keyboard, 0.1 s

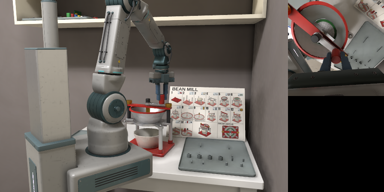R 83 234 1288, 1 100 -1, 92 -1 40, 24. Base. Camera 495, 0 17 98, 100 0 0

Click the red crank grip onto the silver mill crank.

> a7 s8 e9 x24
